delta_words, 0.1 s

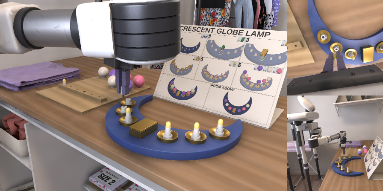R -59 240 715, 0 100 0, 77 0 -64, 12. Base. Camera 337, 0 34 94, 100 -1 0

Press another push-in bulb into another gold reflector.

R right 3 down 20 near 3 tipaway 0 close 12 B500500500
